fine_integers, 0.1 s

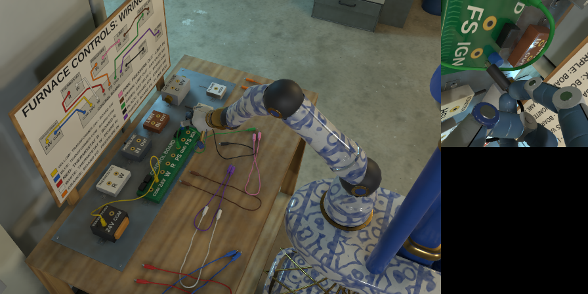R 672 -116 933, 77 -21 -60, 61 1 79, 13, tips 0 28 102, 8 -2 142, -6 -4 140. Base. Camera 127 798 2071, 26 -58 -77, -91 -42 1
67198,-11631,93274,16851,15429,6179,1311,0,2833,10240,802,-203,14180,-550,-442,13968,0,0,0

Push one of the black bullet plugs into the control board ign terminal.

67290,-11806,92448,16853,15429,6179,1670,0,2840,10231,-777,-416,13286,1093,-600,12889,3,-4,0
